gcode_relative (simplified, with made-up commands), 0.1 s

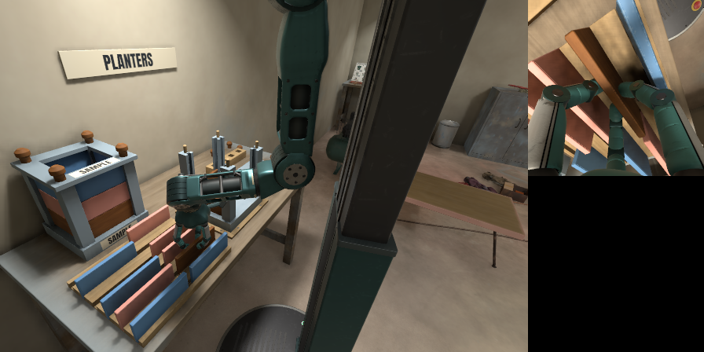R 308 -5 830, 0 0 -100, -23 97 0, 23, tips 0 -24 153, 10 6 152, -21 12 153. Base. Camera 17 504 1398, 16 -85 -50, -97 -22 6

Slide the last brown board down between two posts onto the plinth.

G91 G1 X0.2 Y-1.2 Z14.0 A-0.3 B0.1 C0.3 S8.6
